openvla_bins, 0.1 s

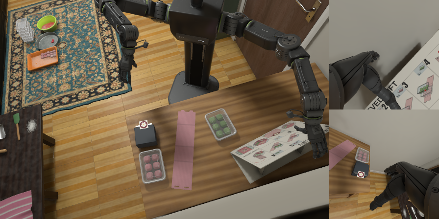R -162 -178 1064, 10 42 90, -31 87 -37, 81, tips 13 -10 103, 18 89 104, 3 90 105, -11 90 102, -24 88 86. L 597 141 909, 12 51 85, -25 -81 52, 81, tips 13 31 89, 18 -110 90, 3 -110 91, -11 -110 88, -26 -105 70. Base. Camera 2049, -9 -42 -90

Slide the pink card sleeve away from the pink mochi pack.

128 128 128 128 128 128 255 128 128 128 128 128 128 128 128 128 128 128 128 128 128 128 124 126 129 130 133 137 255 128 125 131 128 129 129 129 130 129 128 129 129 128 129 129 128 128 128
